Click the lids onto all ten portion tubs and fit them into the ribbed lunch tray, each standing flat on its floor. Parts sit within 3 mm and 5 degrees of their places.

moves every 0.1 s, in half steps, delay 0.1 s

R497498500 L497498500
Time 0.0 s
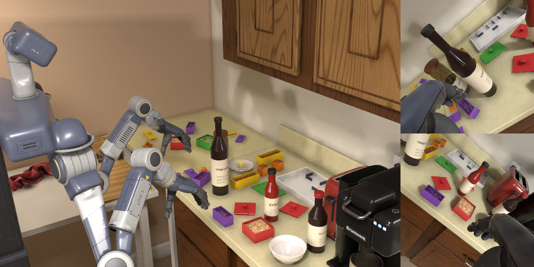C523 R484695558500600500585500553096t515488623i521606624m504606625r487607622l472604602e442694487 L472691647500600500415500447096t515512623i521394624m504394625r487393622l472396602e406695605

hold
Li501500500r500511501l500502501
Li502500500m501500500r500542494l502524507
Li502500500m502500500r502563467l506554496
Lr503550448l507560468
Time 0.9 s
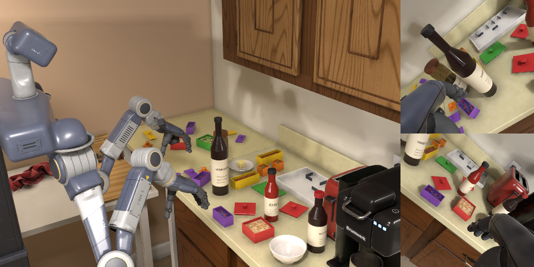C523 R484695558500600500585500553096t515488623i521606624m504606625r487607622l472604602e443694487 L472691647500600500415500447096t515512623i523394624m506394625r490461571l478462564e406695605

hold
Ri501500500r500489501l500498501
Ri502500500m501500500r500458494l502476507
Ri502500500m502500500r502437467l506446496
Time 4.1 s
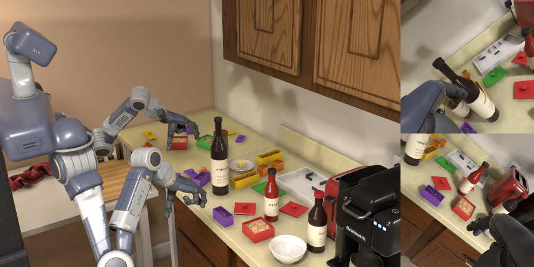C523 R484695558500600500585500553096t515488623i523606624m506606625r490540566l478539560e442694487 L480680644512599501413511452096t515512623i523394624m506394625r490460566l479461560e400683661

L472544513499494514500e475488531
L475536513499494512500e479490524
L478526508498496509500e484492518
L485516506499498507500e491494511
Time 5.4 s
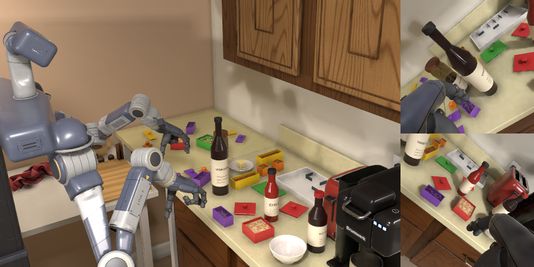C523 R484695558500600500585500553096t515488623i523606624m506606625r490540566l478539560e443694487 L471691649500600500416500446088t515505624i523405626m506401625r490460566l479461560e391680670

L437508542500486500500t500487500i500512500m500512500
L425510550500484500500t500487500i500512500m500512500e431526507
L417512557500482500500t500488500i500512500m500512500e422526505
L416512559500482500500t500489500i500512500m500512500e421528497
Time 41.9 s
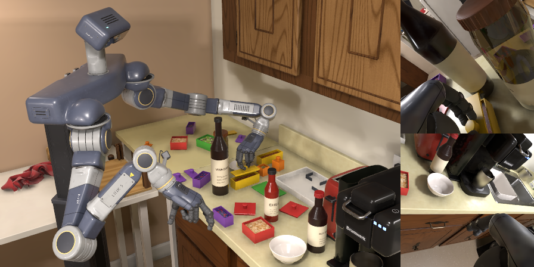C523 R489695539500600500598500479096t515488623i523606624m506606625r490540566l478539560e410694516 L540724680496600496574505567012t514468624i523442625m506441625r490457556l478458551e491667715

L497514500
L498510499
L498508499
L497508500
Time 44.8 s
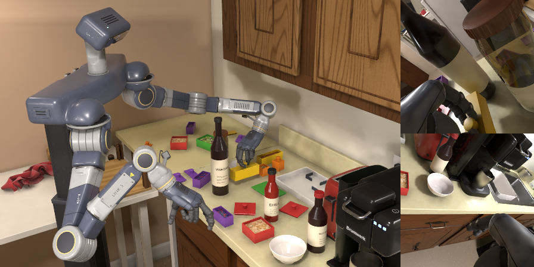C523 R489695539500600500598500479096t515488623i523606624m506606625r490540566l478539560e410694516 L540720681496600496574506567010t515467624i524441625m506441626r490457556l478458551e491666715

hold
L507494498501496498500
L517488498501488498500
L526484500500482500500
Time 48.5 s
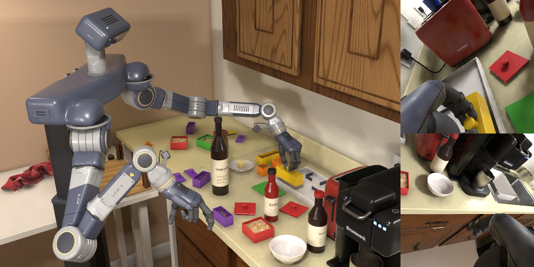C523 R489695539500600500598500479096t515488623i523606624m506606625r490540566l478539560e410694516 L583722671504600496436506577010t515466624i525441626m506442625r490457556l478458551e491670713

L493514502
L489514504i498506498
L489516504
L491518505t500494498i498510497m500509496
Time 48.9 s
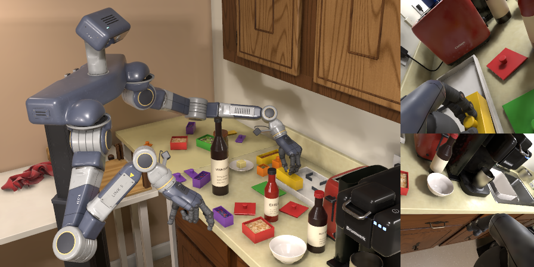C523 R489695539500600500598500479096t515488623i523606624m506606625r490540566l478539560e410694516 L583725671504600496436506577010t515464623i525438626m506439626r490457556l478458551e491671712

L494518508
L494516508i498510497m500509496
L493518509
L491518511
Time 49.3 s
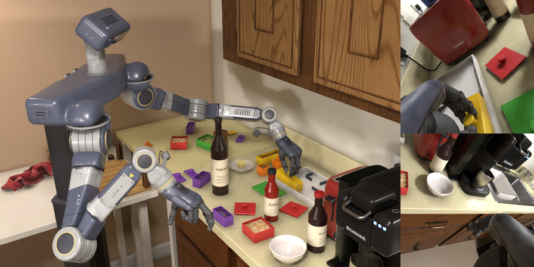C523 R489695538500600500598500479096t515488623i523606624m506606625r490540566l478539560e410694516 L583727670504600496436506577009t515461622i525436627m506438627r490457556l478458551e491672711

L495510506i498510497
hold
hold
L495498503
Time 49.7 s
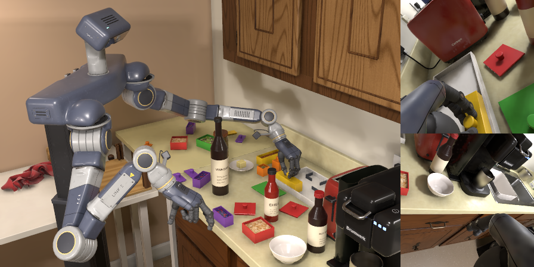C523 R489695539500600500598500479096t515488623i523606624m506606625r490540566l478539560e410694516 L582729671503600496436505577009t515464623i525439626m506441625r490457556l478458551e491673711

L496494505
hold
L495496506500498500500
L495498506
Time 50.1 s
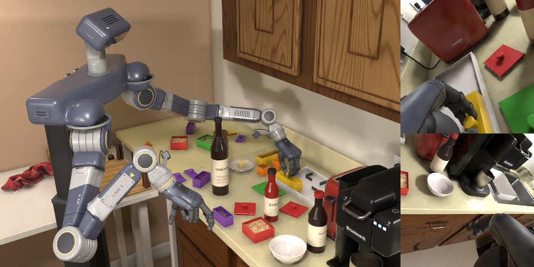C523 R489695539500600500598500479096t515488623i523606624m506606625r490540566l478539560e410694516 L582729671503600496436505577010t515465623i525440626m506441625r490457556l478458551e491673711

L496500505t500492498i498507498
L496504505
L496508505
hold
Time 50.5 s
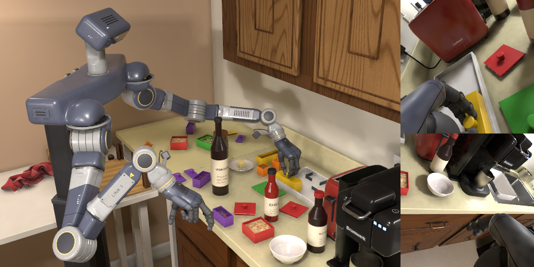C523 R489695539500600500598500479096t515488623i523606624m506606625r490540566l478539560e410694516 L582729671504600496436506576009t515465624i525440626m506441625r490457556l478458551e490673711

Li498509497
hold
hold
L496500505
L495494503
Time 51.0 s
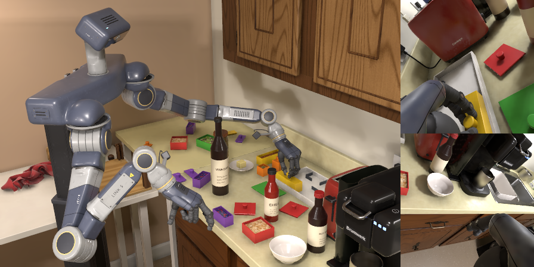C523 R489695539500600500598500479096t515488623i523606624m506606625r490540566l478539560e410694516 L582729671503600496436505576009t515464624i525439626m506441625r490457556l478458551e490673711

hold
hold
hold
hold
L496504505
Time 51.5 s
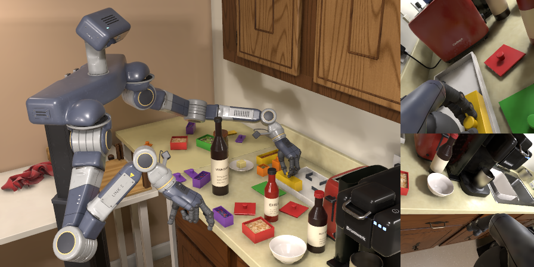C523 R489695539500600500598500479096t515488623i523606624m506606625r490540566l478539560e410694516 L582728672503600496436505576010t515465624i525440626m506441625r490457556l478458551e490673711

L496506505
L496506505
hold
hold
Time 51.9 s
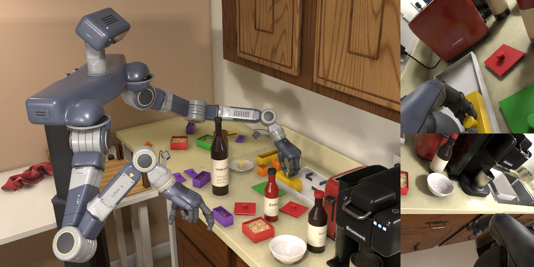C523 R489695539500600500598500479096t515488623i523606624m506606625r490540566l478539560e410694516 L582729671504600496436506576009t515464624i525440626m506441625r490457556l478458551e490673711

Lt500495498i498507498m500505498
Lt500498499i499502499m500502499
Lt500501500i500499500m500499500
L495504503t500502500i500498500m500498500
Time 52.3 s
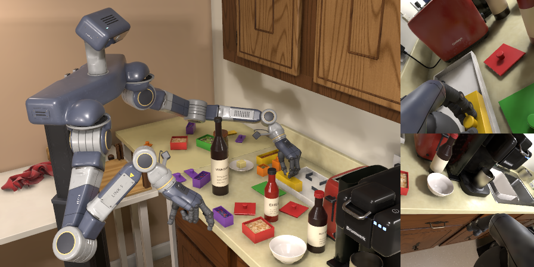C523 R489695539500600500598500479096t515488623i523606624m506606625r490540566l478539560e410694516 L582729672503600496436505576010t515464623i525438626m506440626r490457556l478458551e491673711

Lt500504501i500497500m500497500
Lt500506501i500497500m500497500
Lt500506501i500497500m500497500
Lt500507501
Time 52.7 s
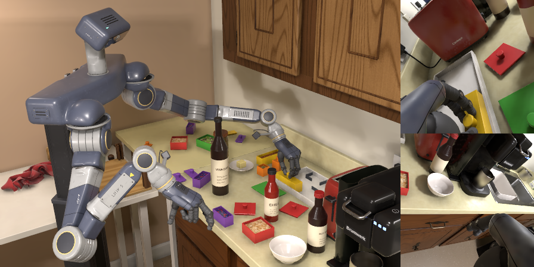C523 R489695539500600500598500479096t515488623i523606624m506606625r490540566l478539560e410694516 L582729672504600496436505576014t515465623i525435626m505436626r490457556l478458551e490673711

Lt500508501
Lt500508501
L496500502t500508502
L497490500e502490504
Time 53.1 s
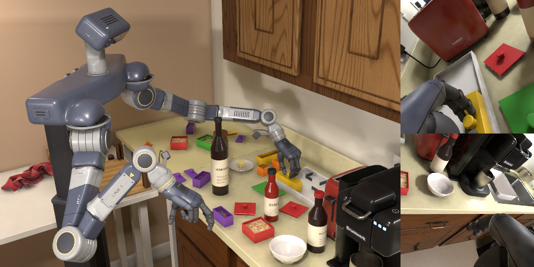C523 R489695539500600500598500479096t515488623i523606624m506606625r490540566l478539560e410694516 L582729672504600496436505576020t515469623i525433626m505435626r490457556l478458551e490673711

L498478499e502484507
L497466508501496498500t500499500i500501500
L491464524501492498500t500497499i500500499r500501502l500501502
L484472553498484499500i499501499r500501504
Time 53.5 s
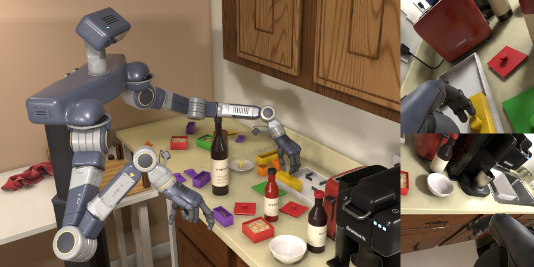C523 R489695539500600500598500479096t515488623i523606624m506606625r490540566l478539560e410694516 L582724673504600497434505575024t515473625i525434626m505435626r490457556l478458551e490671713

L476482580497476498500t500499500r500503505l501502505
L471488592497472498500m501500499r500501506l500501504e445506544
L468492592498470499500l500500503e445502541
L467494591498472499500r500499503l500500502e444506532
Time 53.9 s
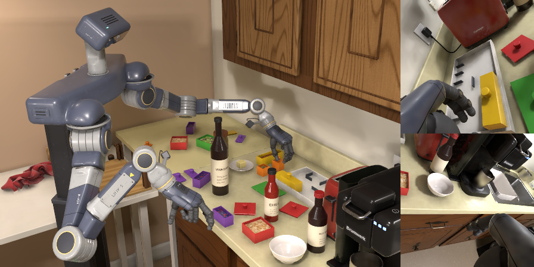C523 R489695539500600500598500479096t515488623i523606624m506606625r490540566l478539560e410694516 L577721691506600496421507561022t515472624i524434625m506435625r490460563l478460556e480672722

L465498590498472499500r500500502e446508526
L465498590498472499500r500500502l501500501e446506524
L462498590500474497500l501500501e446506521
L462500590500474497500r500500501e449508516
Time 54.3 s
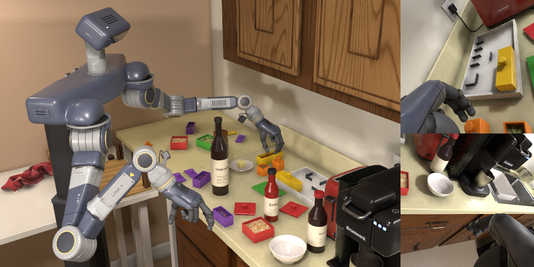C523 R489695539500600500598500479096t515488623i523606624m506606625r490540566l478539560e410694516 L569720711508600496410509543022t515472624i524434625m506435625r490459565l478460558e467673728

L461500592498474499500l500501501e452506513
L461500592498474499500e456504511
L462500590500474497500e458504508
L464500591500474497500e462502506
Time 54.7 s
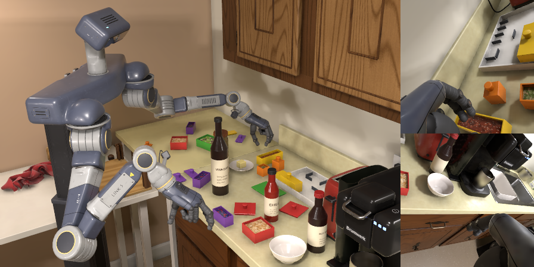C523 R489695539500600500598500479096t515488623i523606624m506606625r490540566l478539560e410694516 L561721731511599497404511524022t515472624i524434625m506435625r490460566l478461559e456675732

L464500591501472498500e468500505
L464500591501472498500e473500505
L465500590500474497500e476498504
L464500591500474497500e481496505
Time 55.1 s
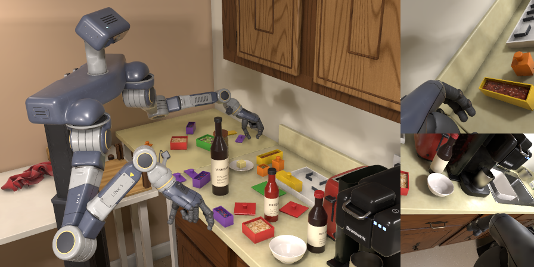C523 R489695539500600500598500479096t515488623i523606624m506606625r490540566l478539560e410694516 L554721752513599499401513503022t515472624i524434625m506435625r490460566l478461559e448675733

L464500591501472498500e485496503
L464502588501472498500e488496503
L462504587501472498500e489496501
L459504585502472497500e490496503
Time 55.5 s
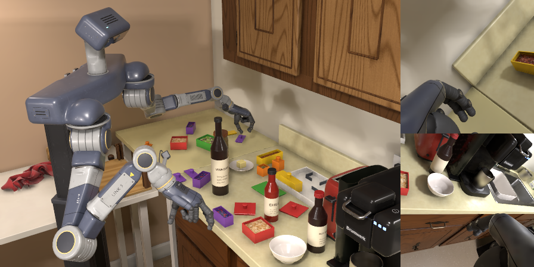C523 R489695539500600500598500479096t515488623i523606624m506606625r490540566l478539560e410694516 L546722773514599502403514482022t515472624i524434625m506435625r490460566l478461559e444674734

L457506584502470497500e489494504
L456508582501470498500
L454510581501470498500
L454510578501470498500
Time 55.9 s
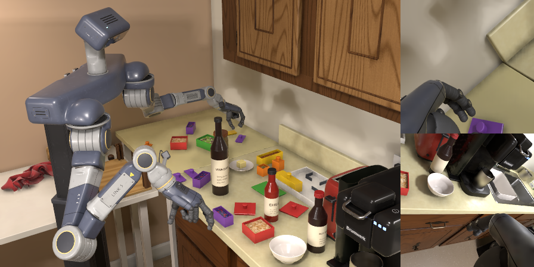C523 R489695539500600500598500479096t515488623i523606624m506606625r490540566l478539560e410694516 L537724792515599506409516461022t515472624i524434625m506435625r490460566l478461559e442673734

L454512575501472498500
L459512565501476498500
L465512551501480498500
L474512536503486500500
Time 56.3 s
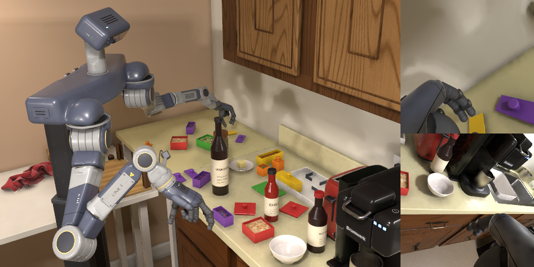C523 R489695539500600500598500479096t515488623i523606624m506606625r490540566l478539560e410694516 L528727807515599509419517443022t515472624i524434625m506435625r490460566l478461559e444673735

L483510522503490500500
L491504511
hold
hold
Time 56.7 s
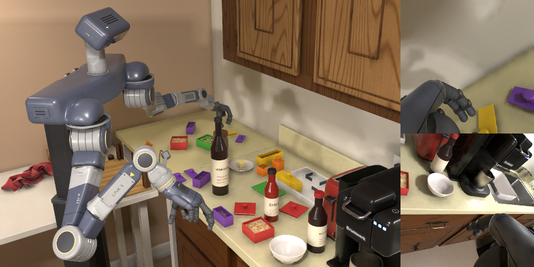C523 R489695539500600500598500479096t515488623i523606624m506606625r490540566l478539560e410694516 L525729812514598511423518439022t515472624i524434625m506435625r490460566l478461559e445672734

hold
L494510495500498500500t500503500i500497500m500497500
L492524494
L494528495i500498500
L498526496
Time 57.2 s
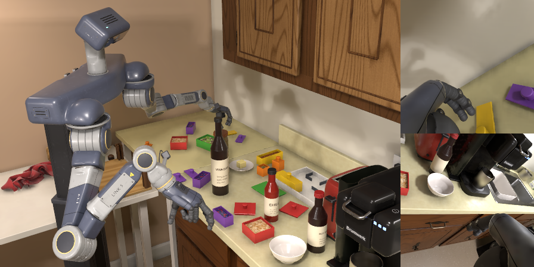C523 R489695539500600500598500479096t515488623i523606624m506606625r490540566l478539560e410694516 L524732812514598511423518438026t515474624i524432625m506432625r490460566l478461559e445674734

L498520499
L498514499
L497508498
hold
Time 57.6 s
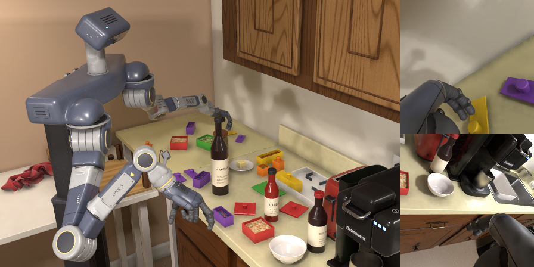C523 R489695539500600500598500479096t515488623i523606624m506606625r490540566l478539560e410694516 L524737812514598511423518438028t515475624i524432625m506432625r490460566l478461559e448675733

hold
L498498499
hold
hold
L498500499t500495500i500503500m500504500
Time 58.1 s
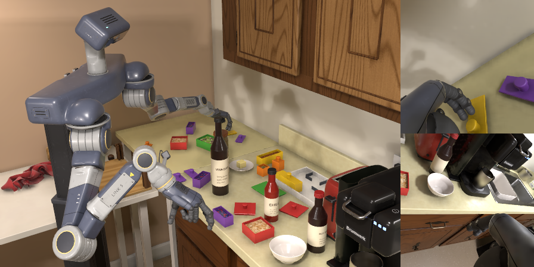C523 R489695539500600500598500479096t515488623i523606624m506606625r490540566l478539560e410694516 L524738811514598511423518438028t515475624i524432625m506432625r490460566l478461559e448676732

Li500504500
L497500498t500495500i500504500m500504500
Lt500496500i500504500m500504500
Lt500496500i500504500m500504500
